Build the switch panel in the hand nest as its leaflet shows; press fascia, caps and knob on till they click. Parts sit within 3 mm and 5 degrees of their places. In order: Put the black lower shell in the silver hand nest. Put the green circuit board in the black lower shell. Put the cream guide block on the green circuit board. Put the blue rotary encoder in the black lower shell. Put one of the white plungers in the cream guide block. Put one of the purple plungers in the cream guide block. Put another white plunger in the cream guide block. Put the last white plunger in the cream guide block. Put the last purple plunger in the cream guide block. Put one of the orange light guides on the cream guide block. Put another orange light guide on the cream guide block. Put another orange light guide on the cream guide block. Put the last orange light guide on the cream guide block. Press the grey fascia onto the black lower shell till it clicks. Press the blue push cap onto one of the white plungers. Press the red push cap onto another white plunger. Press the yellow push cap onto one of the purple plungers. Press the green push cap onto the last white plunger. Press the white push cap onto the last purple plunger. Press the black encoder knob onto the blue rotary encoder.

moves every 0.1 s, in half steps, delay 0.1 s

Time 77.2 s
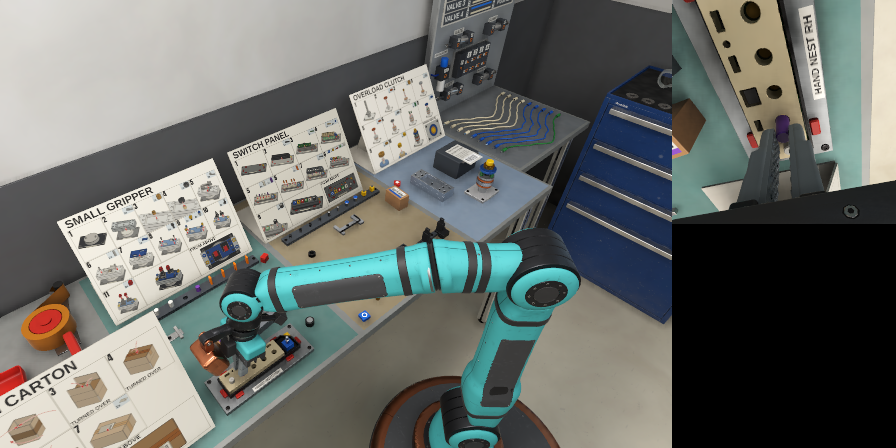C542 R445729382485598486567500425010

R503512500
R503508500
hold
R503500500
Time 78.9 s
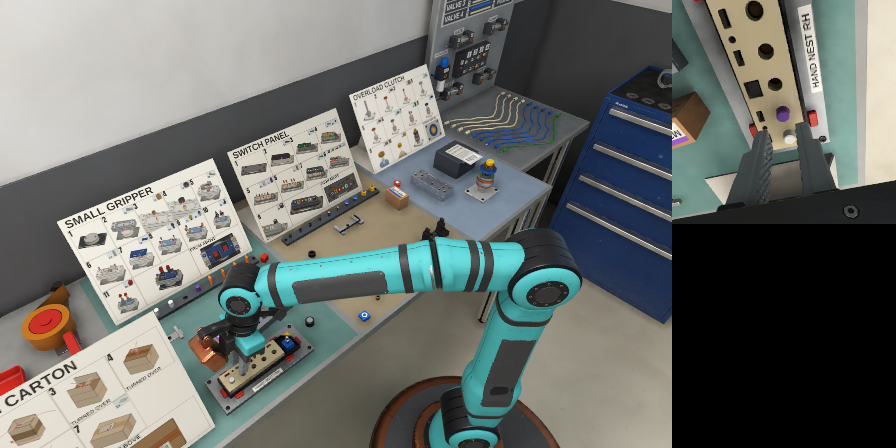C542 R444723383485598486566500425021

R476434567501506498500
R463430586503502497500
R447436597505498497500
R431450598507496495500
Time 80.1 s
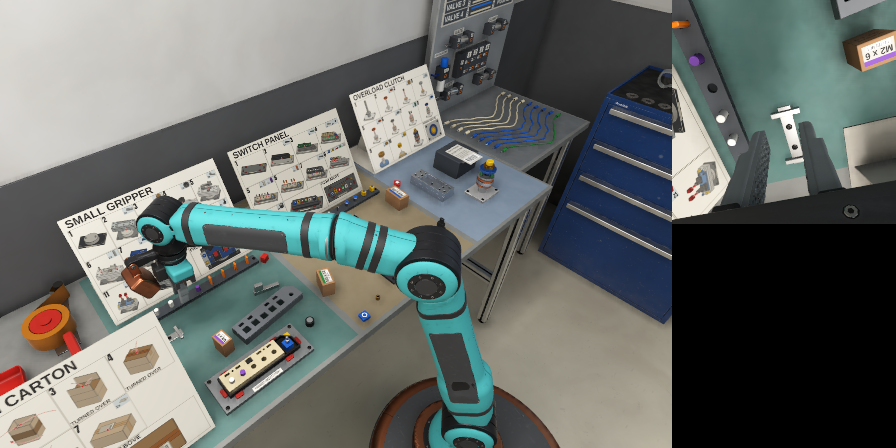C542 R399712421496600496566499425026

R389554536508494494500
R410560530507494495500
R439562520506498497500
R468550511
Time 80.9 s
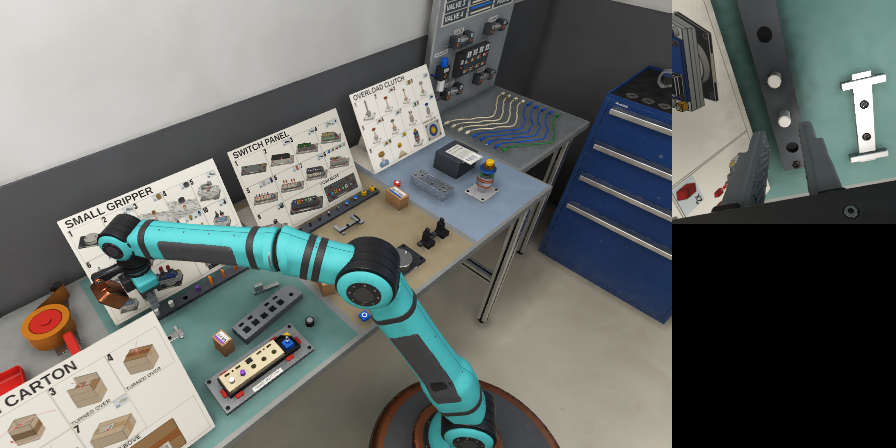C542 R380728428500600500568500426026

hold
R503508500
R503518500
R504534498
R503540500
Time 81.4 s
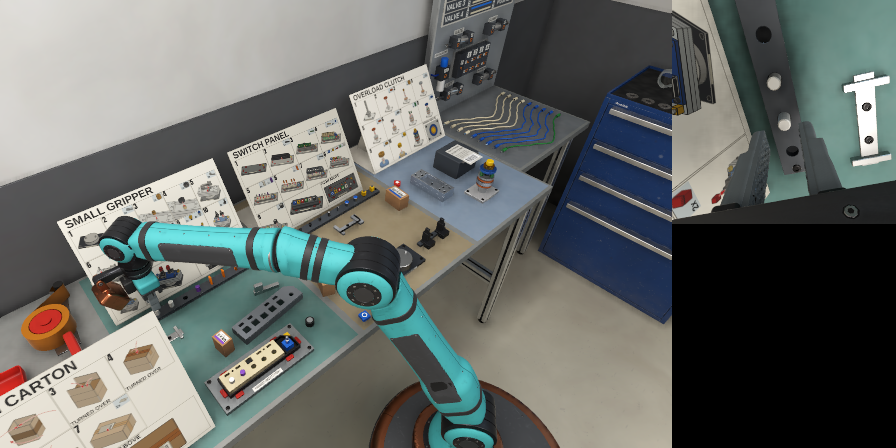C542 R380731428500600500568500426026

R504534498
R503522500
R503510500
hold
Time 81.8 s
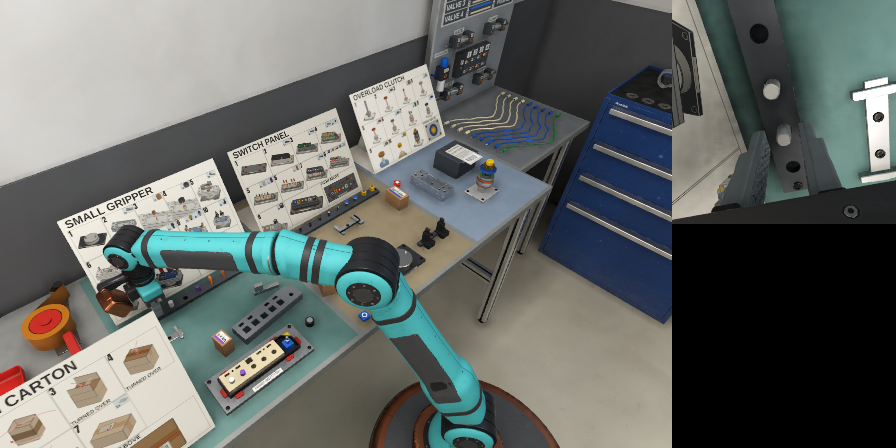C542 R380736428500600500568500426026

hold
hold
R501498499499500499474
hold
hold
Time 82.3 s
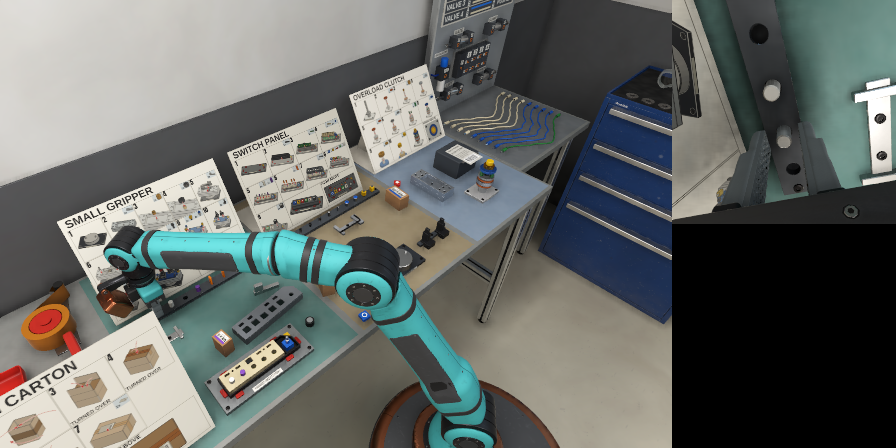C542 R380737428500600500568500426011

hold
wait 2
R503488500
R503478500
R503456500
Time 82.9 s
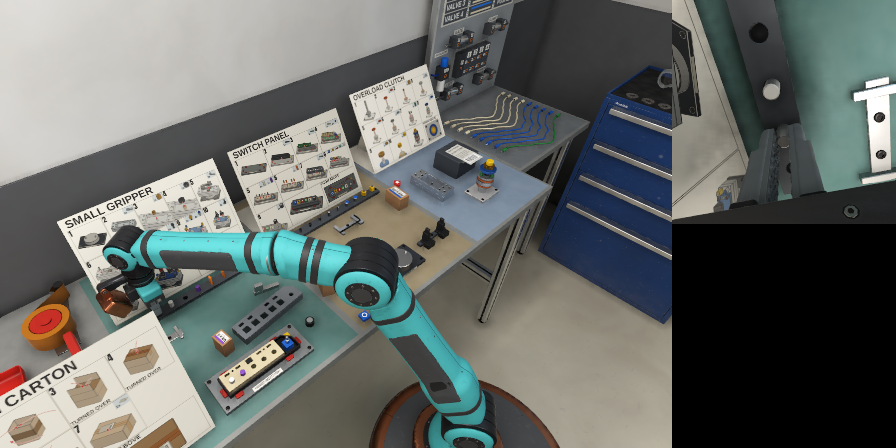C542 R380735428501600500568499426011

R506440500
R518422498
R537412496499502501500
R566410490
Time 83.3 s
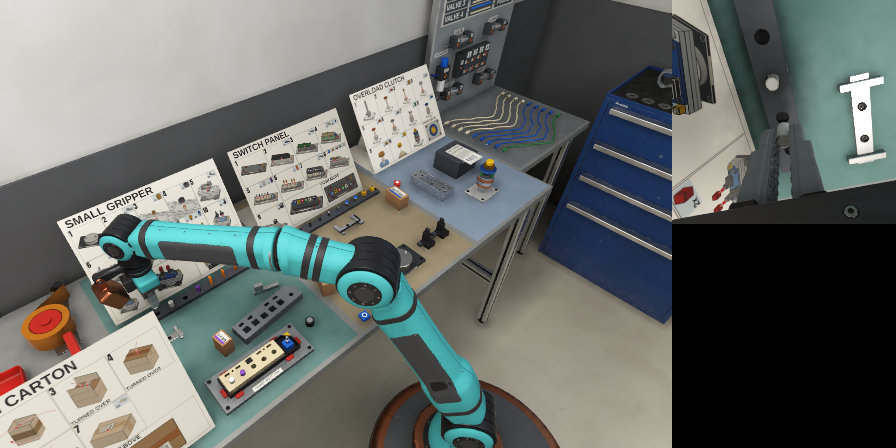C542 R383722427500600499567499426011

R591416486499500501500
R612432483
R619442481
R623456475500498500500
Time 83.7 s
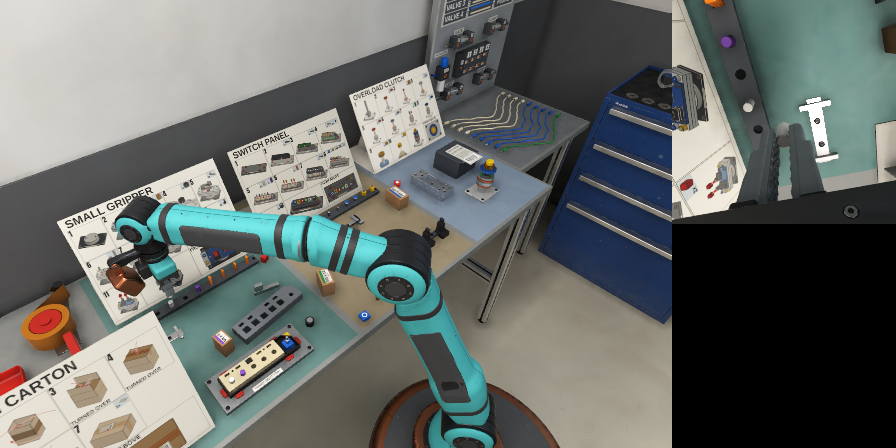C542 R400711425499600499568500426011

R623466466
R620478450500498500500
R614484437
R609490424499500501500
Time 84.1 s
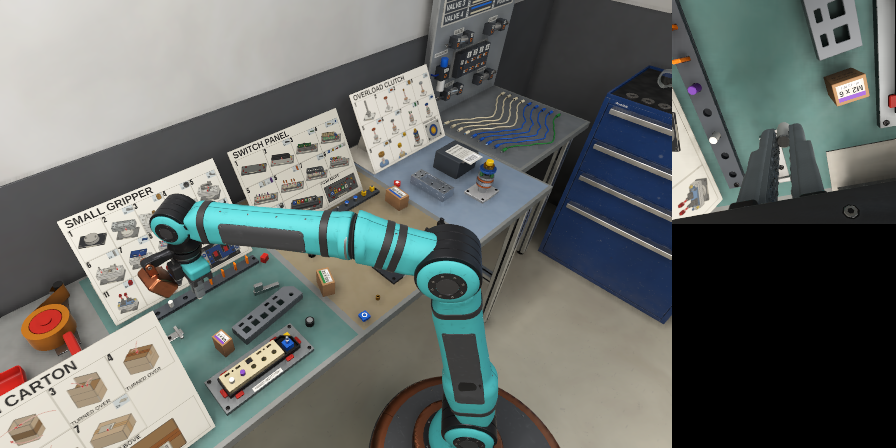C542 R421707417499600499568500427011

R605494417497500503500
R602504415
R596518412496500502500
R585538412499502499500
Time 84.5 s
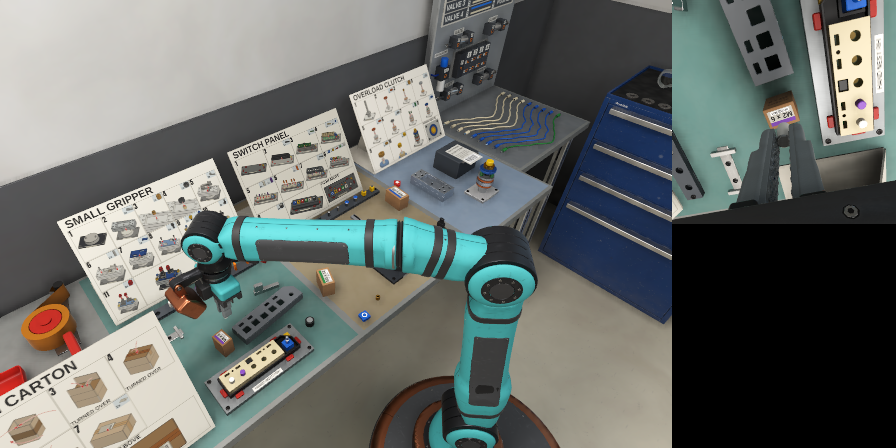C542 R439708402498600498568500427011

R575554417500502497500
R558564429503502497500
R543564447503500497500
R524564468
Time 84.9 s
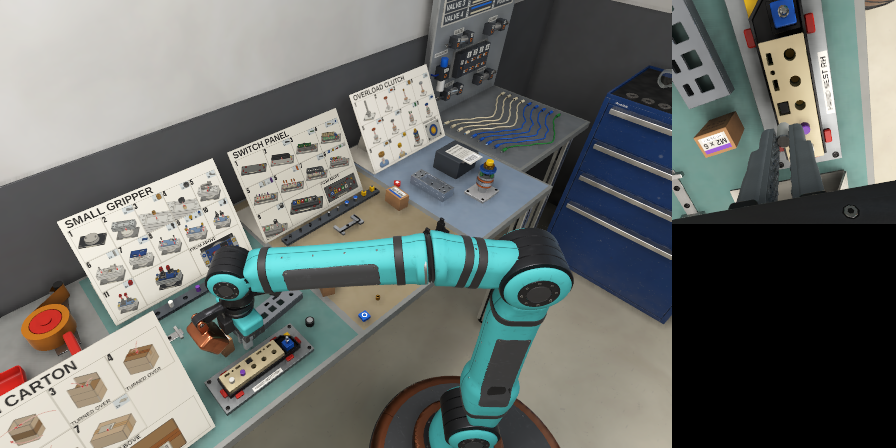C542 R450719389499600500568500426011

R512560487500500497500
R504544496
R503524500
R503506500
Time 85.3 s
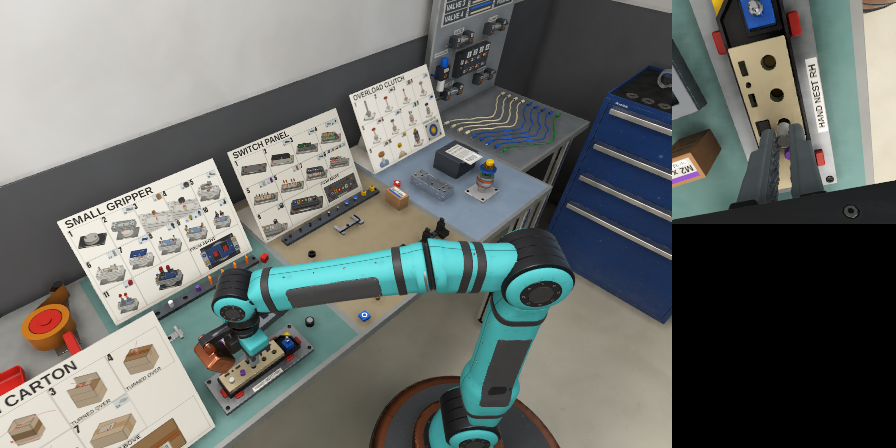C542 R451728387501600500568499426011

R503500500
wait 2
R503498500
R503500500
R503506500
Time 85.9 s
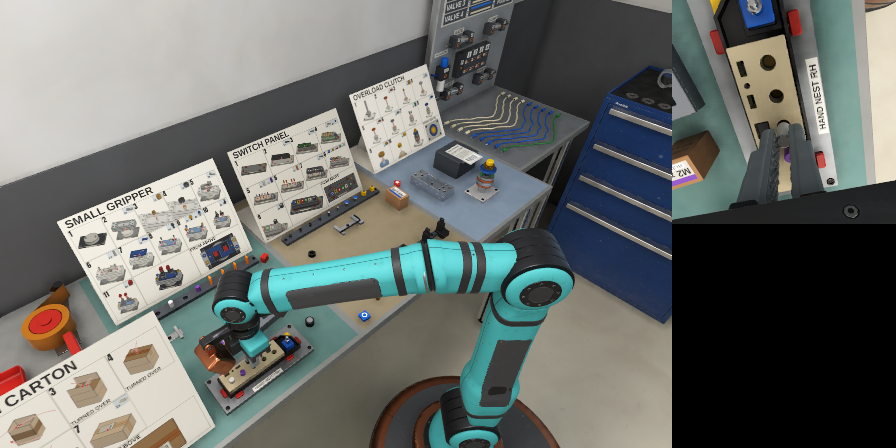C542 R451728387500600500568499426011

R501510499
R501512499
R503512500
R503512500
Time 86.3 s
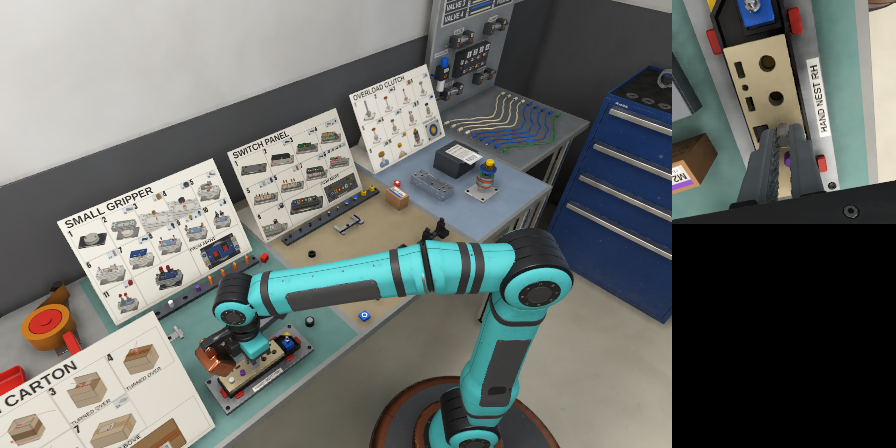C542 R451731387501600500568499426011

R503512500
R501508499
R503504500
R503500500
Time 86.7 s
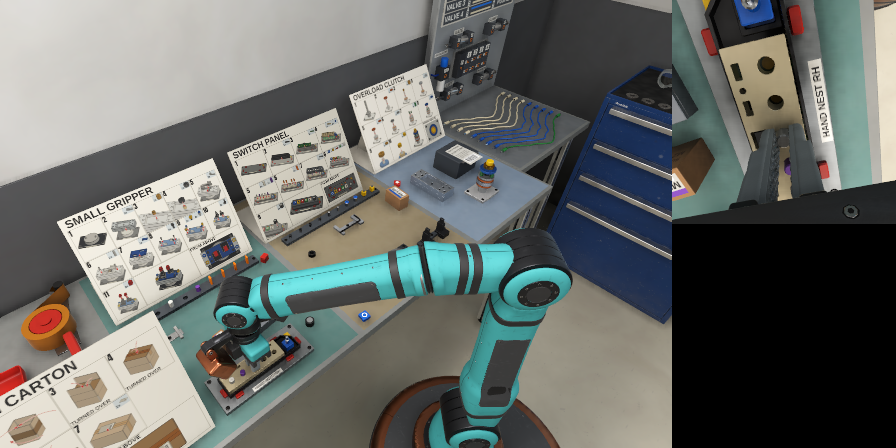C542 R451733387501600500568499426011

hold
hold
R503498500500500500511
hold
hold
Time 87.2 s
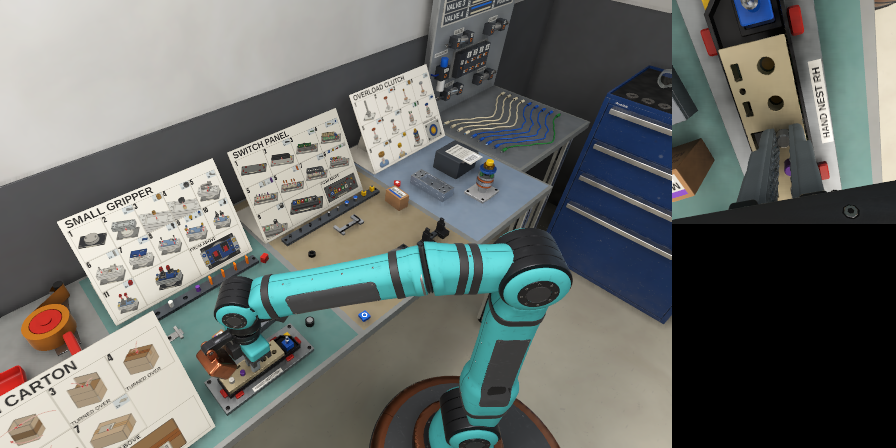C542 R451733387501600500568499426022

hold
R503492500
R503482500
R503466500
R501450499
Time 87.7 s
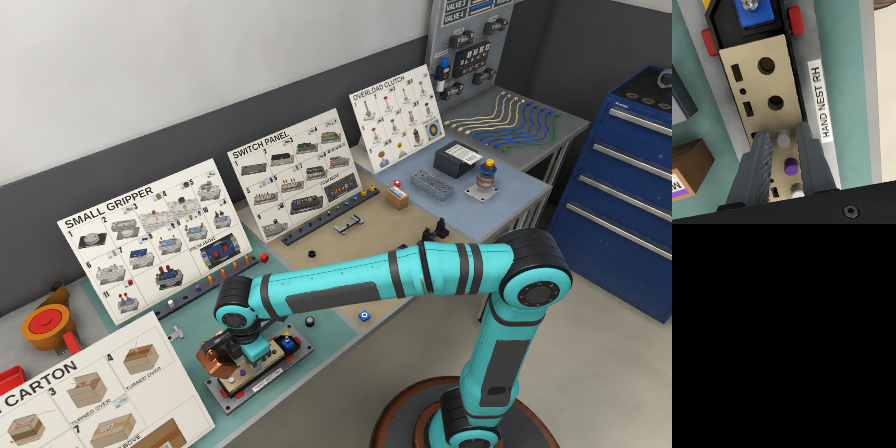C542 R451731387501600500568499426022

R497442506501502501500
R491444516501504501500
R477442534500506503505
R462438552
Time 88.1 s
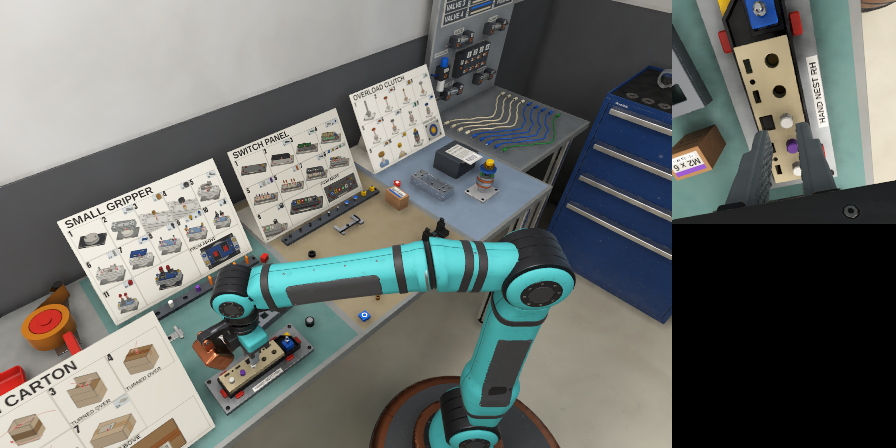C542 R450722389500600500567500425022

R446434570497502503500
R432438581497496503500
R421452588497492503500
R413470591499488502500
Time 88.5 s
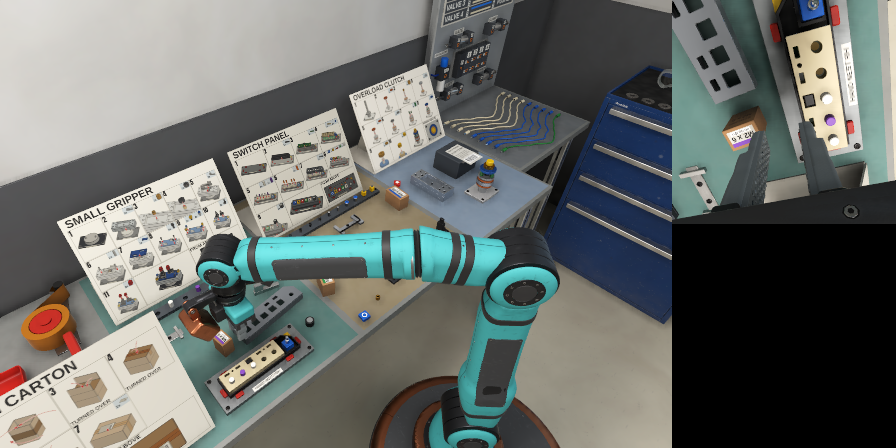C542 R439711401498600498566500425027

R405486590501490501500
R401496588503494500500
R398502582504500499500
R394508579504504499500
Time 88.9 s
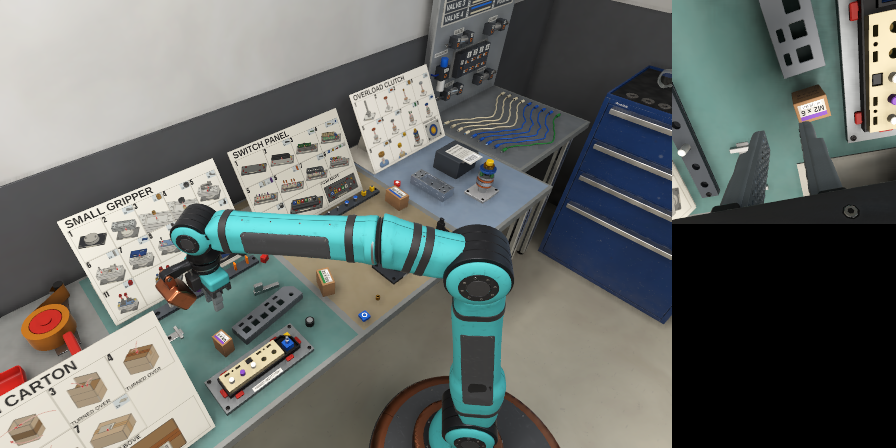C542 R422709417498600498570500429027

R393518569503506500500
R391532561
R395546549
R400560540
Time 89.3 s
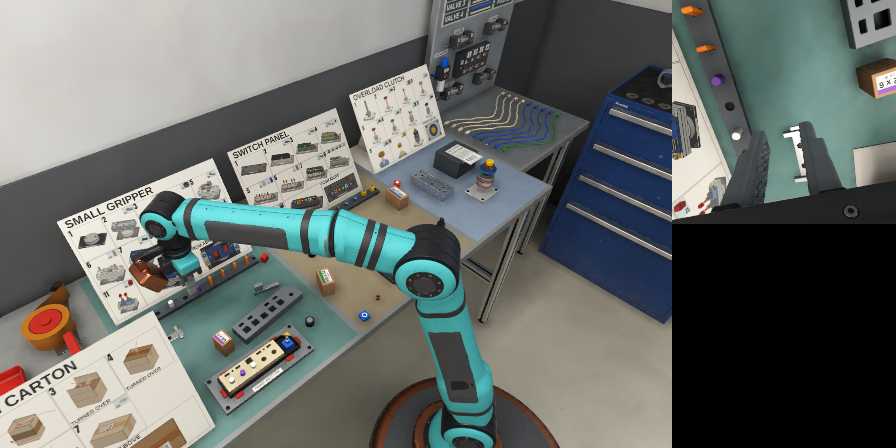C542 R403713429499600499568500427027

R418564530
R443564520501502499500
R469550510
R489530503
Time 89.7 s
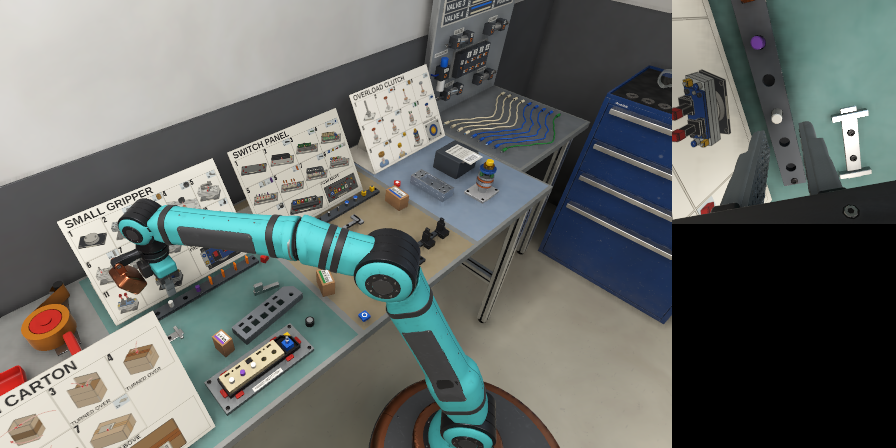C542 R388725434500600499568500426027

R499514499
hold
hold
hold
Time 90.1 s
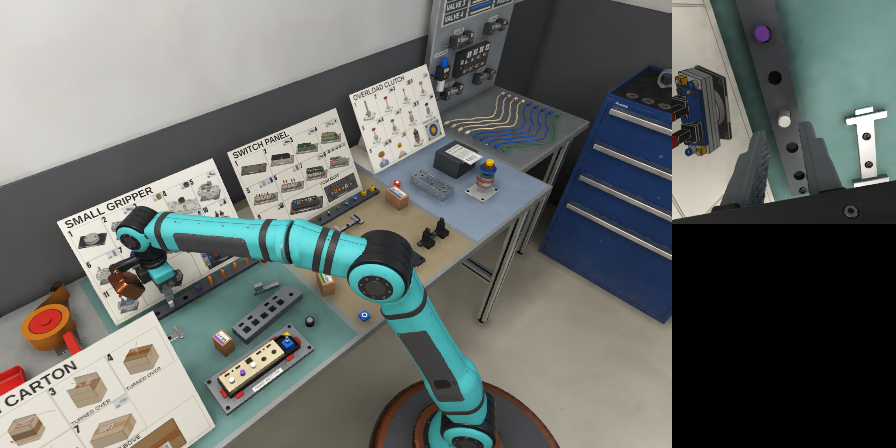C542 R387728434500600500568500426027

R503506500
R504516501
R504532501
R503540500
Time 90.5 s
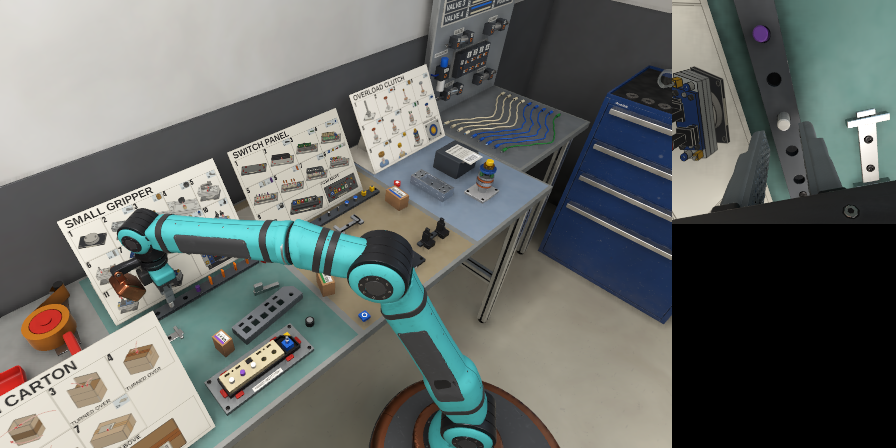C542 R388731434500600500568500426027

R503534500501500501500
R503522500
R503506500
R503502500
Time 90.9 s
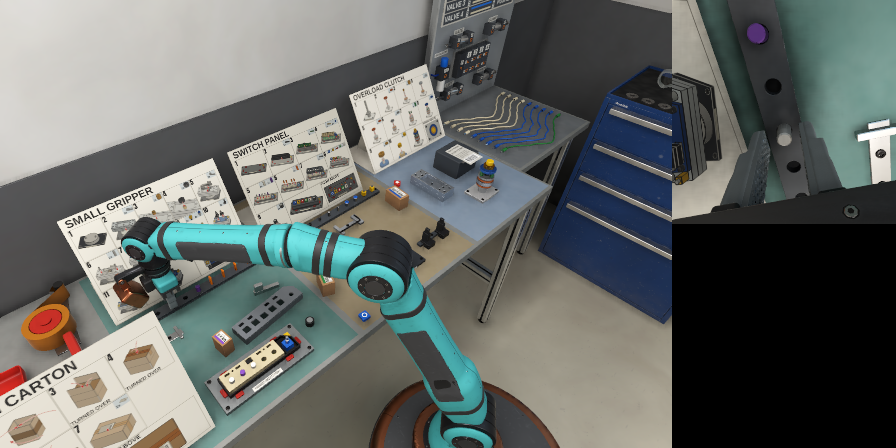C542 R388736434500600500568501426027

hold
R503498500500500500474
hold
hold
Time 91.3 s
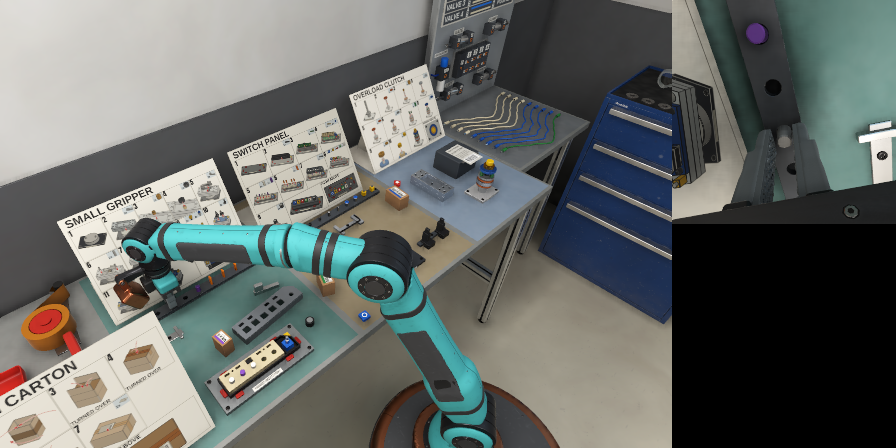C542 R388737434500600500568501426011

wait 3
R503488500
R503478500
R503460500
R504448498
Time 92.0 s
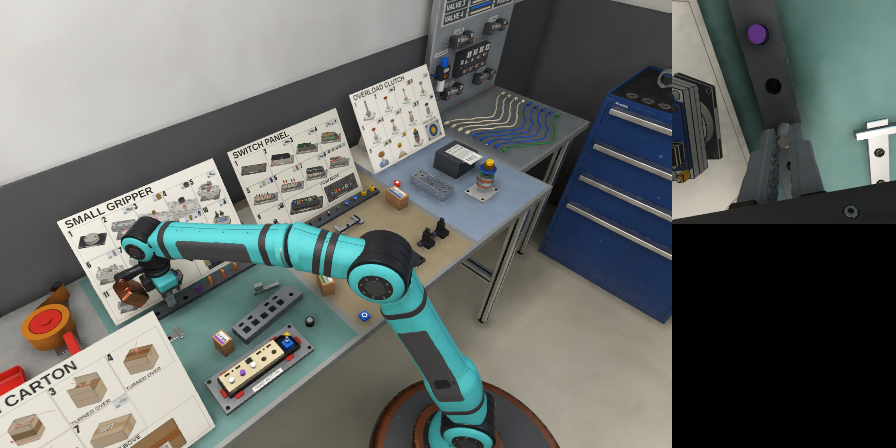C542 R388734434500600500568500426011

R508442497499502501500
R518444492499504501500
R535436486499504501500
R555426477499504501500
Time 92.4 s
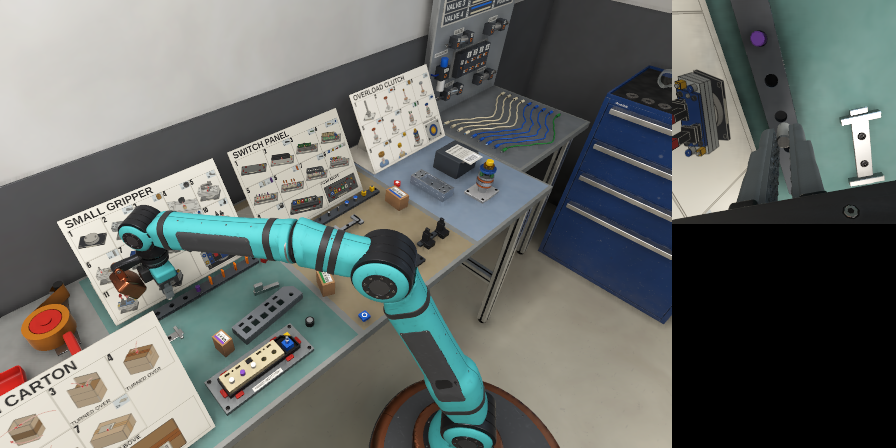C542 R391723433499600500566500425011

R577418467
R592420459
R604434447
R609450441
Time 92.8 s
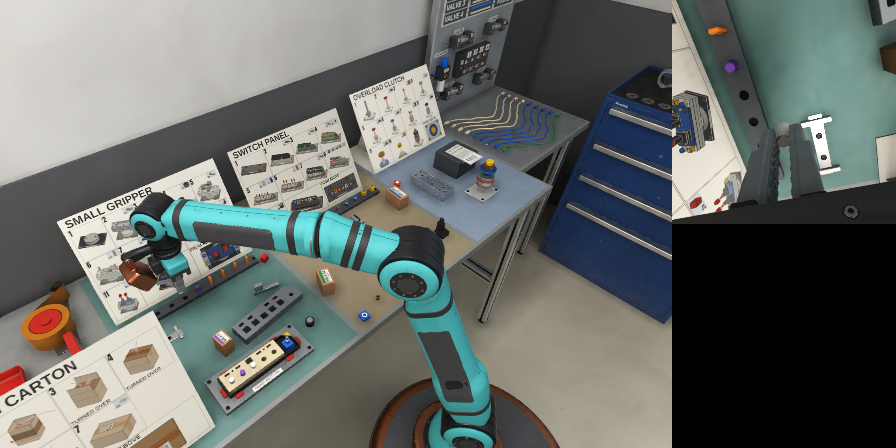C542 R407710425498600499566501424011

R613466434
R614478432
R615488428500500497500
R614496427
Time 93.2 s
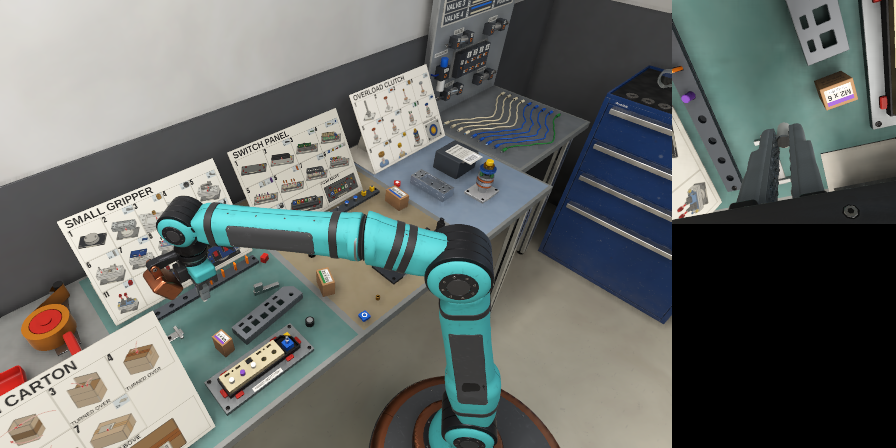C542 R425707415498600500566501424011

R612508425
R610518426
R607532426500498500500
R600544428
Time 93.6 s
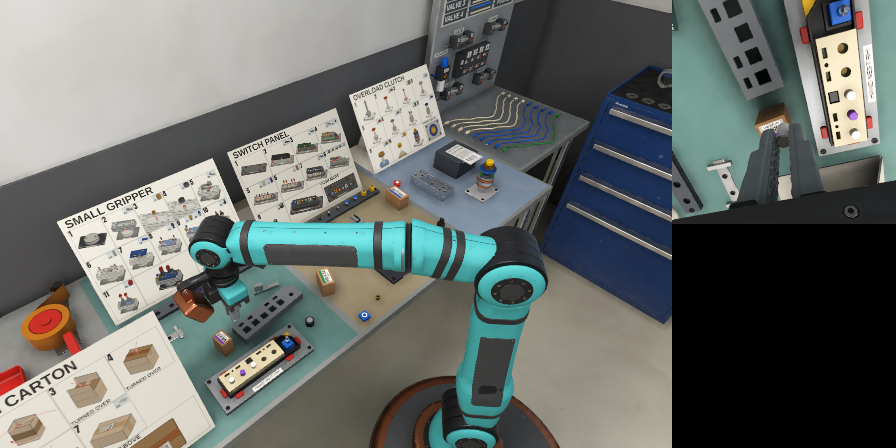C542 R446711400499600500566501425011

R582558439500496500500
R562566454
R537570474
R519564488
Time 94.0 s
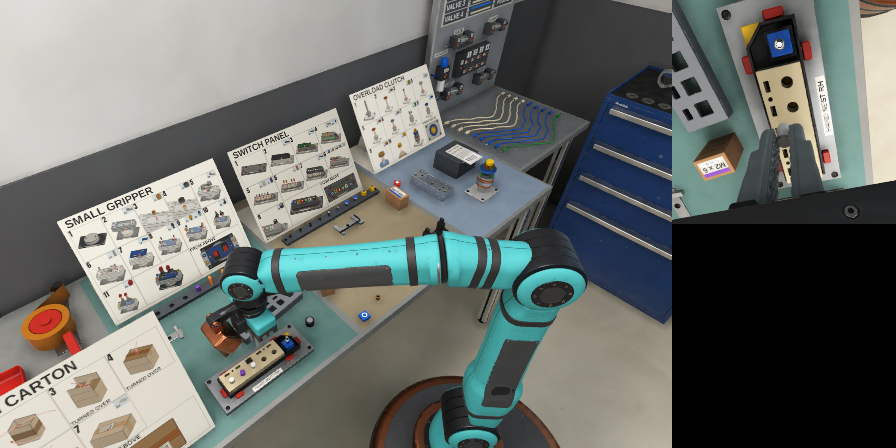C542 R456723392499600500567501426011

R507546498
R503526500
R503508500500500500500
hold
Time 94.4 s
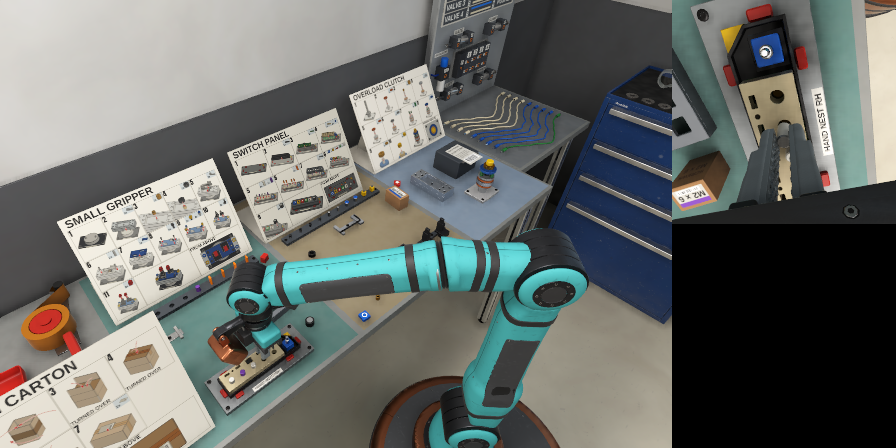C542 R456728392499600500567500426011

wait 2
R501498499
R501500499
R501506499
R503510500
R503512500
